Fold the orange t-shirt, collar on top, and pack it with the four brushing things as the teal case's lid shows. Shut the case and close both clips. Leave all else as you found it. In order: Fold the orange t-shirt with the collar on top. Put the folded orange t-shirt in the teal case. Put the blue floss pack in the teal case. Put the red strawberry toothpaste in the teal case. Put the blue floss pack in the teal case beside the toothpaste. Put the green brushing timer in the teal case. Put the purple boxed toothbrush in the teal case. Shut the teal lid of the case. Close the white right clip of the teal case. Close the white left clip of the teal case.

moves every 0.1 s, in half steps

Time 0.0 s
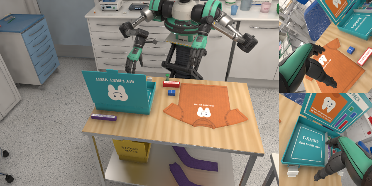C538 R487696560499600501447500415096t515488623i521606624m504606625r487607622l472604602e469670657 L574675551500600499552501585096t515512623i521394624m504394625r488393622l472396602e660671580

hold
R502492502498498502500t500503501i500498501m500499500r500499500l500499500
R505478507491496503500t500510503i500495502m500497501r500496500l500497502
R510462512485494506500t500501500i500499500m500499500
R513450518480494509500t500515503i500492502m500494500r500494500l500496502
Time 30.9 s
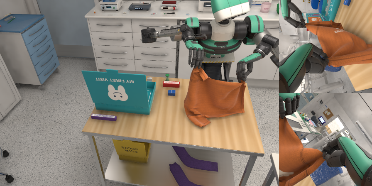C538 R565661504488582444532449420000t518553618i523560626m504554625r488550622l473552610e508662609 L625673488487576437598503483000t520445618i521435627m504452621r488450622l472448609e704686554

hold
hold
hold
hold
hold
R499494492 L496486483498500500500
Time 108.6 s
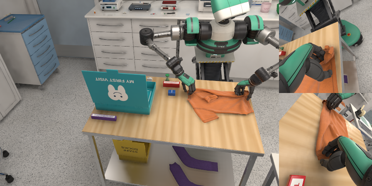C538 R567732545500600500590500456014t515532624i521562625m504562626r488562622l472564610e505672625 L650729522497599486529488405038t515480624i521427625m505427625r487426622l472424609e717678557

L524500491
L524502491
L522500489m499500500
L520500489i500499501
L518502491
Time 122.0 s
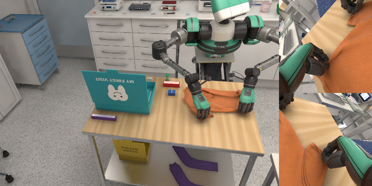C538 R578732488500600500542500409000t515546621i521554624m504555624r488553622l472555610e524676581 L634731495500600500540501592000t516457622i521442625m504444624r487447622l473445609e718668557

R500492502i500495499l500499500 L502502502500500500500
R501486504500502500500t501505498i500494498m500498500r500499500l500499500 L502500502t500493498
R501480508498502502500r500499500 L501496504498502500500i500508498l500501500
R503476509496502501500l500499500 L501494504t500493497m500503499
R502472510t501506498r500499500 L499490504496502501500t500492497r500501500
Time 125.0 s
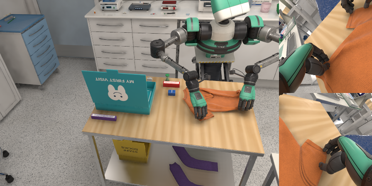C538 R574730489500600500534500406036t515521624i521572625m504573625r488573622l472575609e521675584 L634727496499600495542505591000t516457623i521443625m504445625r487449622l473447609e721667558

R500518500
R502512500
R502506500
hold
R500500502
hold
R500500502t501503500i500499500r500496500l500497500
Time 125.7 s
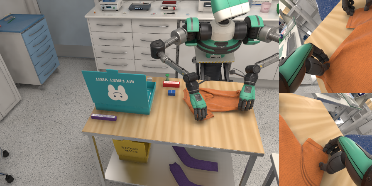C538 R574732489500600500534500406036t515522624i521572625m504573625r488573622l472575609e521676584 L634727496499600495542505591000t516457623i521443625m504445625r487449622l473447609e721667558

R497500504t501512498i499495499m500497499r500495500l500495500
R497500508t502520495i499490498m500495499r500495500
R497500508t502522494i499489498m500494499r500497500l501496500
R497500508t501516495i500491498m500494499r500497500l501497500
R497498506i500494498m500495499r500496500l500496500
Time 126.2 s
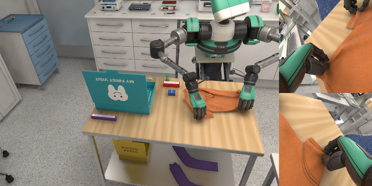C538 R573733491500600500534500406005t517544619i520561623m504566624r488567622l473569609e521676585 L634727496499600495542505591000t516457623i521443625m504445625r487449622l473447609e721667558

R499498506t500505499i500495499m500496499r500496500l500496500
R499498506i500495499m500497500r500496500l500496500
R499500506t500505499m500497500
R497500506t500506498i500493498m500497500r500497500l500497500
Rm500497500l500497500
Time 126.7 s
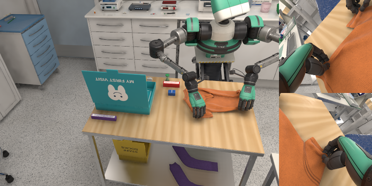C538 R573733492500600500534500406000t517546619i521560624m504561623r488561622l473563609e520676586 L634727496499600495542505591000t516457623i521443625m504445625r487449622l473447609e721667558

R497498504t500507498i500492498m500497500r500497500
R499498504l500498500
R499500504t501508497i500491498m500497500r500498500l500498500
R499500504i499490497r500498500l500498500
Rt501509496m501497499r500498500l500498500
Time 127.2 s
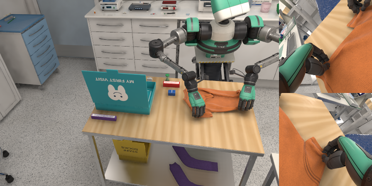C538 R572733493500600500534500406000t517546620i521560624m504558624r488558622l472560609e519676587 L634727496499600495542505591000t516457623i521443625m504445625r487449622l473447609e721667558

Ri499489497r500498500l500498500
Rt501510496
Rm500498499r500499500
Ri500489496m500497499r500499500l500499500
Rt501511495r500499500
R500500502r500499500l500499500
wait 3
R500494502
R500490502
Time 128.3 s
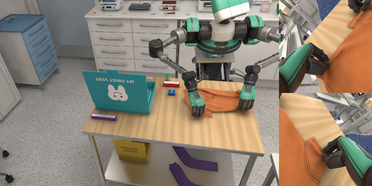C538 R572732493500600500534500406000t517546621i521559625m504557623r488555622l472557609e519676587 L634727496499600495542505591000t516457623i521443625m504445625r487449622l473447609e721667558

R501482504498502500500
R501478506
R501474506498502500500e495484505
R501472506498500500500
R501472506496502501500
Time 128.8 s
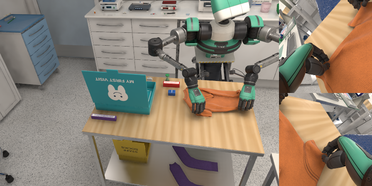C538 R573727494500600498533498405000t517546621i521559625m504557623r488555622l472557609e518673589 L634727496499600495542505591000t516457623i521443625m504445625r487449622l473447609e721666558

R501476508
R501480506
R501484504
hold
hold
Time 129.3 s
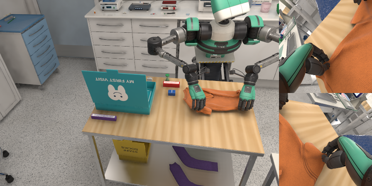C538 R573723496499600497532497405000t517546621i521559625m504557623r488555622l472557609e517672590 L634727496499600495542505591000t516457623i521443625m504445625r487449622l473447609e721667558

hold
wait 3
R501494506498502500500 L500496502498500500500
R502488510496502499500 L501494504496502501500
R503482519494504501500 L501492506494502501500
R505480523494506501500 L501490508494502501500
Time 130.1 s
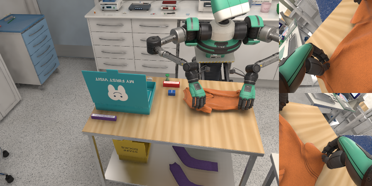C538 R573720498499600494530495405000t517546620i521559625m504557623r488555622l472557609e516671591 L634726497498600492542507590000t516457623i521443625m504445625r487449622l473447609e722666558

R508480529494508501500 L501490508492504501500
R507480531494508501500 L503490509490504502500
R507484533494508501500 L502492510490504502500
R507488533494508501500 L502492512490504502500
R509492536494508501500 L502492510490504500500
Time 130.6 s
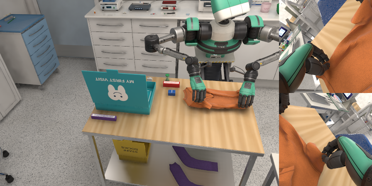C538 R575717505498599488523489403000t516546620i521559625m504557623r488555622l472557609e513671597 L635724499497599484545516588000t516457623i521443625m504445625r487449622l473447609e725667560

R509492536494510499500 L502492510490504500500
R508492538494510499500 L502494512490506500500
R508494538494510499500 L502496512490506502500
R510498538494508501500 L502498512488504502500
R511500536496510499500 L502498512488504502500
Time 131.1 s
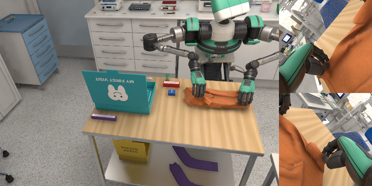C538 R577715514497598483515483403000t516546620i521559625m504557623r488555622l472557609e510671602 L635723501495597474548525584000t516457623i521443625m504445625r487449622l473447609e729668562

R509506536496510499500 L502500510490504500500
R509510536496510499500 L502500510490504500500
R509514536498510500500 L502502512490504500500
R509514534498510498500 L502502512490504500500
R507516531498510498500 L502504512490504500500
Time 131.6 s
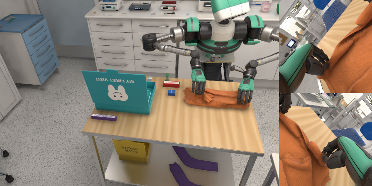C538 R579718522496598480507481402000t516546620i521559625m504557624r488555622l472557609e509673605 L635723504494594467551532580000t516457623i521443625m504445625r487449622l473447609e731670564

R507518531498510498500e499498504 L502504512490504500500
R508520529500510500500 L502506514492504501500e511506508
R508520526500508500500 L502506514492504501500e509504507
R507518519500506498500 L502506512492504501500e507506507
R504514515500504498500 L503506509494502501500e507508505
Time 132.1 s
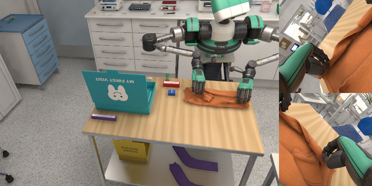C538 R581723529496598479499479402000t516546620i521559625m504557624r488555622l472557609e509673606 L636725507492591459553539575000t516457623i521443625m504445625r487449622l473447609e734672566

L501504504
R502502502 L500502502
hold
hold
hold
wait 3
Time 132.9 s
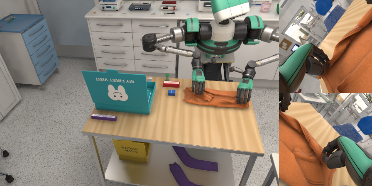C538 R582723530496598480498480402000t516546620i521559625m504557624r488555622l472557609e509674605 L636725507492591459553539575000t516457623i521443625m504445625r487449622l473447609e734673566

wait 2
R501502504502502500500 L501500504506498499500
R503504507506502499500 L503500509512496498500
R505506509508500499500 L503500509514496498500i499509497
R503504509509500497500 L503500509514496498500t500492497i499508497
R502502510509500497500 L503500507514496498500t500494498m500502499
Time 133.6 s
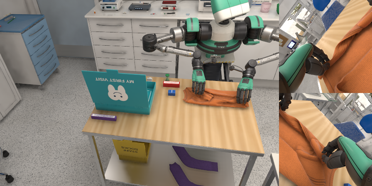C538 R582724531497599484498484401000t516546620i521559625m504557624r488555622l472557609e509674605 L637726509493594467552532579000t516457623i521443626m504445625r487449622l473447609e734671566

R502500510510500498500t501509496 L501498508514496498500i500507498
R504498511510500500500t500506498i499491497m500498500 L501498506514498498500t500497499i500505498m500500499r500498500l500499500
R505498509510500500500t500505498i499492497m500499500 L501498506514498498500t499504501i500501499m500498500r500494500l500495500
R505498509510500498500t500501500i499494498m500500501r500501500l500501500 L501498506515498496500t499509502i500497500m500494501r500492500l500494500
R502500510510500498500t499493503i500499500m500503501r500505500l500505500 L501498508515498496500i500497500m500496501r500493500l500493500
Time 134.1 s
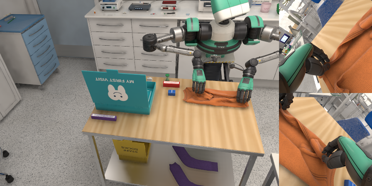C538 R583724534498600493497493400000t516546621i521559625m504557624r488555622l472557609e509673604 L637726511496598479550520584003t516461623i521443625m504443625r487444622l473443609e732669565

R502500512510500498500t499485503i500504500m500506501r500509500l501507500 L501498508516498498500t499510501i500493501m500493501r500492500l500493500e494482497
R504500513509500497500t499487503i500503501m500504501r500506500l500506500 L503498509516496498500t499504500i500498500m500498500r500496500
R504498511509500497500t500487501i500507500m500506500r500507500l500508500 L503498507515496496500t500506500i500495500m500495500r500493500l500493500
R504500513510500498500t500496500i500502500m500502500r500502500l500503500 L503500509515498496500t500501500i500499500m500499500r500498500l500497500
R504500513510500500500t500494500i500506500m500506500r500506500l500506500 L501500508514498498500t500505500i500494500m500494500r500494500l500494500
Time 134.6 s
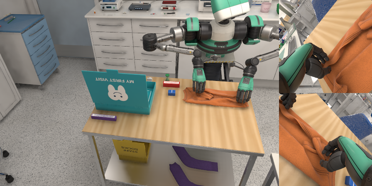C538 R584724537501600501497501400020t515529624i521564625m504564625r488565622l472567610e510672604 L637726513499600492549508587019t515470624i521436625m504436625r487435622l473433609e731665564

R504500513510498500500t500498500i500502500m500502500r500502500l500502500 L501500508515498496500t500502500i500498500m500498500r500499500l500498500
R506500515510498498500t500494500i500506500m500506500r500506500l500506500 L503500509515498496500t500506500i500494500m500494500r500494500l500494500
R504500515510500498500t500498500i500502500m500502500r500502500l500502500 L503502509515498496500t500502500i500499500m500499500r500499500l500499500
R505502517510500498500t500494500i500506500m500506500r500506500l500506500 L503504509514496498500t500506500i500494500m500494500r500494500l500494500
R505504517510500498500t500498500i500503500m500502500r500502500l500502500 L502504510515496496500t500502500i500499500m500499500r500499500l500499500
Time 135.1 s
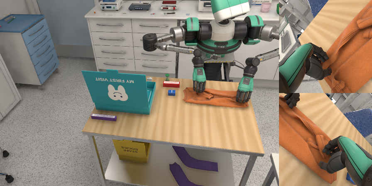C538 R585725541502599510498510401030t515524624i521569625m504570625r488570622l472572610e510672603 L638726516501600504547496588029t515475624i521431625m504431626r487430622l473428609e729665563

R507512517510500498500t500496500i500504500m500504500r500504500l500504500 L502514512515498496500t500504500i500496500m500496500r500496500l500496500
R505518517510500498500 L500522510514500498500
R504514513508500499500 L501518506
R501506506
L502502502500500498500m500499500
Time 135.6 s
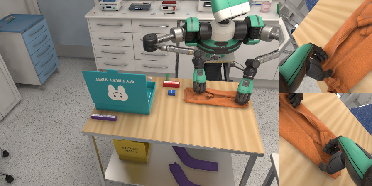C538 R587728545504598517498517402038t515521624i521573625m504573625r488574622l472576610e510672602 L638729518502599513546487588036t515479624i521428625m504427625r487427622l472425609e728665562

Li499499500
Lm500499500
hold
Li500499500
R500494498500498500500 L502498500500502500500
R499488496498494500500r500499500 L502492500500504502500
